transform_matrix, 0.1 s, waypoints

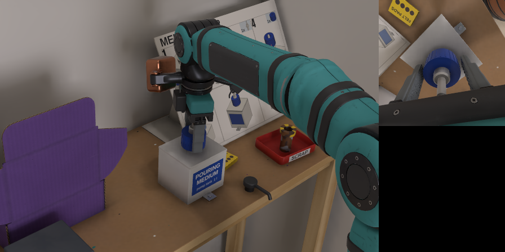R 627 -305 927, 0 0 -100, -77 64 0, 62. Camera 20 561 1639, 49 -68 -54, -79 -61 5
matrix: -0.637 -0.771 0.000 0.627 -0.771 0.637 -0.001 -0.305 0.001 -0.001 -1.000 0.927; gripper: 0.062

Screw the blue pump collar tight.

matrix: -0.339 -0.941 0.000 0.627 -0.941 0.339 -0.001 -0.306 0.001 0.000 -1.000 0.927; gripper: 0.040
